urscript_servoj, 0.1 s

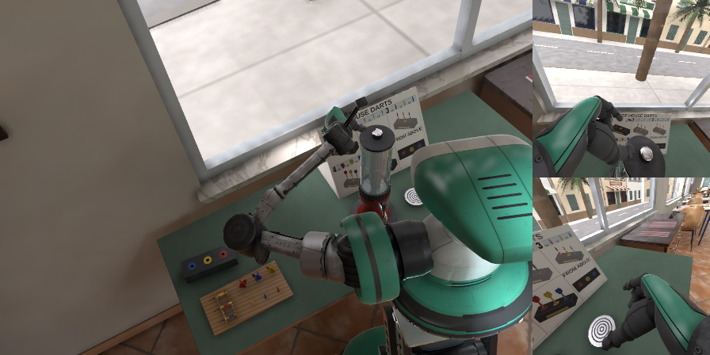R joints -10 30 -30 107 -32 -53 128, 442 -191 925, 59 37 -72, 54 -84 1, 66, tips 15 -8 124, 15 101 125, 6 43 75, -10 40 66, -22 39 59. L joints 63 59 -50 133 48 -74 108, 467 100 1317, 32 -62 -71, -90 -44 -2, 31, tips 15 -15 124, 15 -78 125, 6 -44 70, -10 -40 61, -22 -40 56. Torso joints 460. Base. Camera -445 357 2325, 61 2 -79, -16 -97 -15
servoj([-0.1719, 0.5171, -0.5214, 1.8640, -0.5500, -0.9223, 2.2384]) # right
rq_move(80) # right
set_thumb([0.015, -0.008, 0.124]) # right
set_index([0.015, 0.101, 0.125]) # right
set_middle([0.006, 0.043, 0.075]) # right
set_ring([-0.010, 0.040, 0.066]) # right
set_little([-0.022, 0.039, 0.059]) # right
servoj([1.1009, 1.0353, -0.8751, 2.3150, 0.8338, -1.2934, 1.8846]) # left
rq_move(174) # left
set_thumb([0.015, -0.015, 0.124]) # left
set_index([0.015, -0.078, 0.125]) # left
set_middle([0.006, -0.044, 0.070]) # left
set_ring([-0.010, -0.040, 0.061]) # left
set_little([-0.022, -0.040, 0.056]) # left
set_torso([0.460])
set_base([0.000, 0.000, 0.0000])

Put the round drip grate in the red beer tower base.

servoj([-0.1340, 0.4439, -0.5667, 1.6839, -0.6373, -0.8220, 2.2931]) # right
set_index([0.014, 0.102, 0.125]) # right
set_middle([0.006, 0.044, 0.075]) # right
set_little([-0.021, 0.040, 0.059]) # right
servoj([0.9941, 1.0881, -0.9193, 2.3227, 0.6314, -1.2746, 2.0435]) # left
rq_move(173) # left
set_thumb([0.015, -0.015, 0.125]) # left
set_index([0.015, -0.078, 0.126]) # left
set_middle([0.006, -0.044, 0.074]) # left
set_ring([-0.010, -0.040, 0.065]) # left
set_little([-0.021, -0.039, 0.059]) # left
set_torso([0.461])
